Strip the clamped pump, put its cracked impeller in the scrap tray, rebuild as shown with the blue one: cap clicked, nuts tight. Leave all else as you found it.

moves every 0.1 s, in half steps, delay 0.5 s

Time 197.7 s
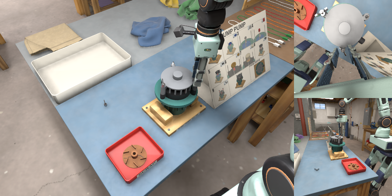C550 R543621381500600500504500600034e564503310

R501498502500500500496
hold
hold
hold
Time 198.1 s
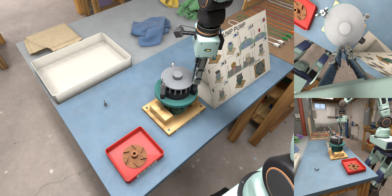C550 R543621381500600500504500600012e564503310

hold
R501498502500548500500
R501498502500594500500
R501498502500608500500
R500498500501610502500
R500498500501610502500
R500498500500608500500
R500498500498610501500
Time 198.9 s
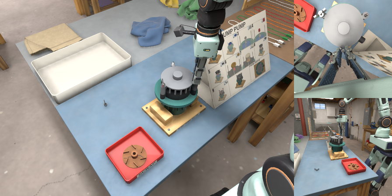C550 R543621381500600500528500596012e563503310

R498498501499604503500
R497498499501582502500
R500500500500482500500
hold
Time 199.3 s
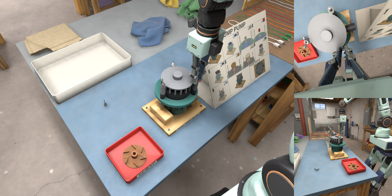C550 R543621381500600500590500544012e561503309

hold
hold
hold
R500500500500500500515
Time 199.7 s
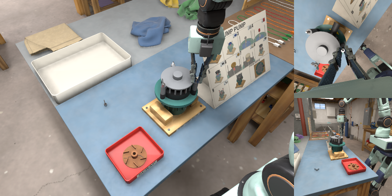C550 R543621381501600500599499485012e560503309

hold
hold
hold
R500496500
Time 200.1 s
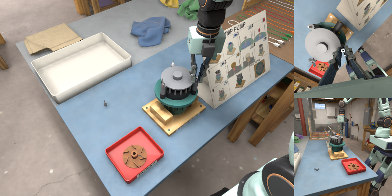C550 R543621381500600500600500503012e560503309

R499478498
R499456498
R491442500
R477442503500500500506
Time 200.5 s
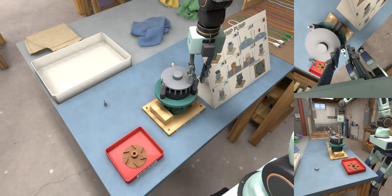C550 R543621381500600500600500503028e560503309

R450456507
R421474512
R404496514
R400512514
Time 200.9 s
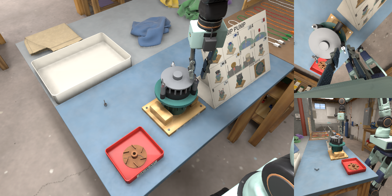C550 R542613381500600500600500503028e561502305

R398522515
R398530515
R401536516
R402540515
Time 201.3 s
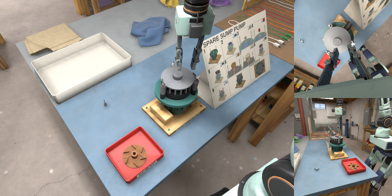C550 R529606383501600500600499503034e559502306

R404544514
R406548513501502502500
R409552514
R409556514
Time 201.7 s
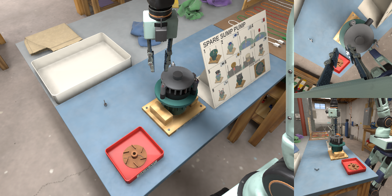C550 R504613386501600500600499503034e546509317

R413560514
R416564515502500504500
R420568515
R426572512
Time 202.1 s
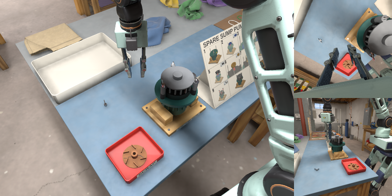C550 R486622389502600500600498502034e536516324

R432580511
R442582509501500502500
R457578508501502502500
R472572507
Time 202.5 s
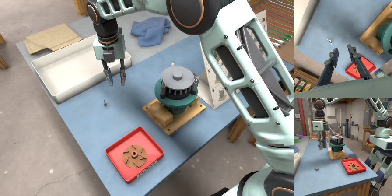C550 R467635392501600500600499502034e523530331

R487554506
R496536504
R499518503
hold
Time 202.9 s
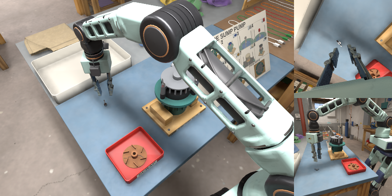C550 R453653393501600500600499502034e512548337

hold
hold
R501518502
R502534504500498500500
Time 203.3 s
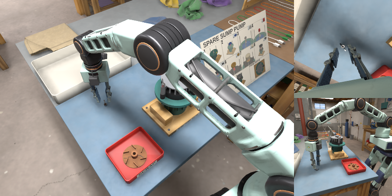C550 R450664394501600500600499501034e508558339

R502538504
R501528502
R500514500
hold
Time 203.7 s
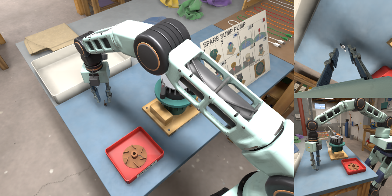C550 R450664394500600500600500501034e508558339

hold
R500500500500500500475
hold
hold
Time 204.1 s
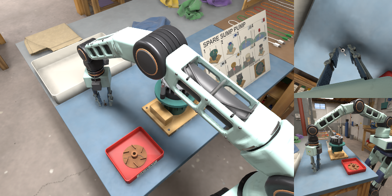C550 R450671395501600500600499502034e507562340

hold
hold
hold
R500500500500500500496
hold
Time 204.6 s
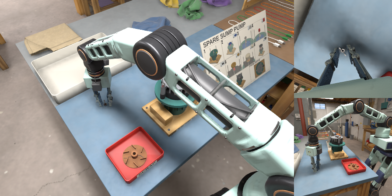C550 R450672395500600500600500502017e507563340

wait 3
R503478501500496500500
R507456501500492500500
R526436503500488500500
R545428505500484500500
R559424506500482500500
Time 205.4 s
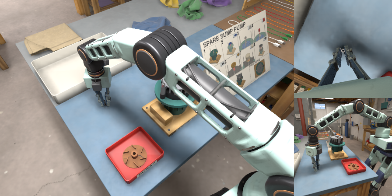C550 R450672395500600500600500502012e507563340

R568426506499482498500
R573430508499482498500
R576432509499482498500
R579436510497482499500
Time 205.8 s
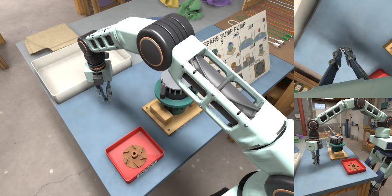C550 R455659396500600501599500511012e512551339

R579438510497484499500
R579442510499484498500
R583440510499482498500
R585444509499482498500
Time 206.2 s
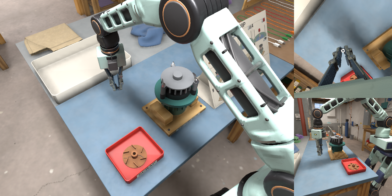C550 R469645397500600501597500523012e521539338

R584448512499484498500
R586450511499484498500
R586452511499482498500
R583458510501482497500
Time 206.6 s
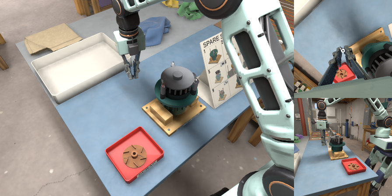C550 R487631399499600501593500536012e533526335

R580466509501484497500
R564482508499484498500
R548496507499484498500
R528512506499486498500
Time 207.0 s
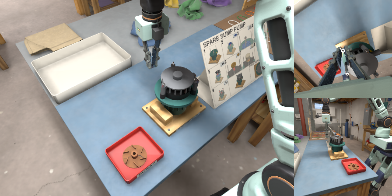C550 R505620402499600500588501548012e545518331

R512520501500490500500
R503516501
hold
hold
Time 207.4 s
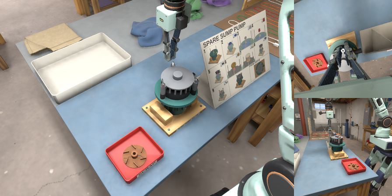C550 R521614404500600500581500559012e554513328

R500500500
R500502500
R497504499
R497508499
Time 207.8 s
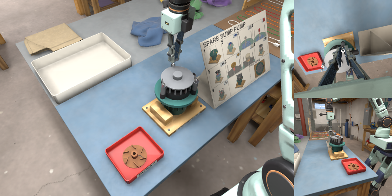C550 R524617405500600500577500564012e555513329

R500510500
R501508502
R500508500
R500508500
R500510500
R500510500
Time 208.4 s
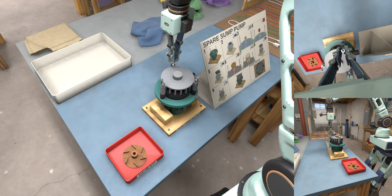C550 R524618404500600500577500564012e555514329

R500508500
hold
hold
R502504499500546500500
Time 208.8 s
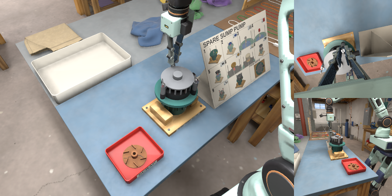C550 R524619405500600500577500564012e555514330

R502504499500592500500
R500504500500608500500
R499504498498604501512
R499504498500564500500
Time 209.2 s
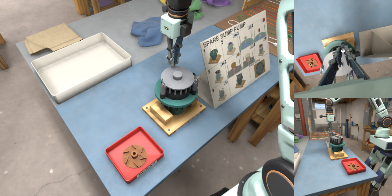C550 R524621405500600500577500564012e555514330

R499504498500524500500
hold
R501494502
R500474500
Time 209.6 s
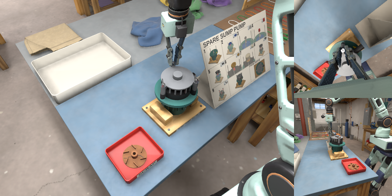C550 R524621405500600500600500505012e550514329

R496458500
R477468503
R461490506
R469502504
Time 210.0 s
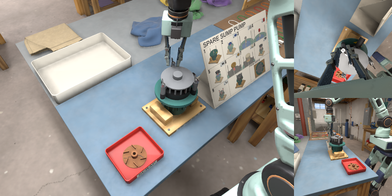C550 R524621404500600500599500485024e550514328

hold
hold
R502500499500500500475
hold
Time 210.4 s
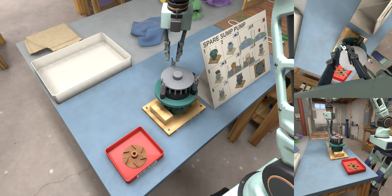C550 R521615405500600500599500486024e549514327

hold
hold
hold
hold
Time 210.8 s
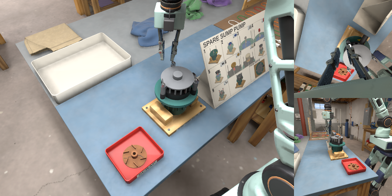C550 R518615405500600500599500486024e548515328

R500504500
R500520500
R500536504
R505526520500494500500
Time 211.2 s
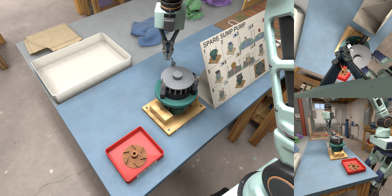C550 R518615405500600500599500486000e548515328

R512508532500488500500
R526500525500484500500
R538500510500484500500
R547500499500484500500
